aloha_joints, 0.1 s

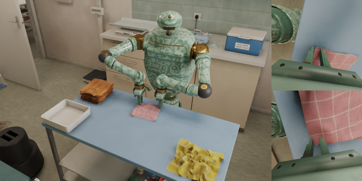R joints 93 29 -113 123 -134 80 -23, 354 -80 14, 3 8 -100, 99 15 4, 21. L joints 73 27 -93 125 -157 112 161, 329 69 14, 5 1 -100, 99 17 5, 20. Torso joints 300. Base. Camera 1613 611 1001, -74 -43 -52, -49 87 -2
[1.273, 0.467, -1.629, 2.178, -2.733, 1.957, 2.815, 0.19, 1.627, 0.503, -1.965, 2.142, -2.332, 1.392, -0.397, 0.19, 0.300, 0.000, 0.000, 0.000]

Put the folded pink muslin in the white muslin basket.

[1.266, 0.473, -1.622, 2.159, -2.721, 1.941, 2.799, 0.16, 1.624, 0.499, -1.965, 2.126, -2.328, 1.388, -0.405, 0.15, 0.299, 0.000, 0.000, 0.000]
